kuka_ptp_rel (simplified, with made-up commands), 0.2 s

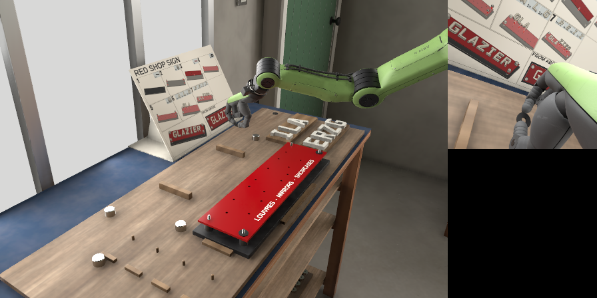R joints 36 35 64 -80 52, 577 -546 80, 1 0 -100, 38 -93 0, 7, tips 18 31 107, 18 61 108, 7 45 63, -10 43 56. Torso joints 739. Base. Camera 957 533 579, -26 -85 -45, -96 29 1

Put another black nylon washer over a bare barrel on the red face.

PTP_REL {A1 -0.11, A2 0.02, A3 0.15, A4 -0.05, A5 0.08}
GRIP(0.0)
SET_base({forward 0.2, left 0.0, turn_left 4.70})
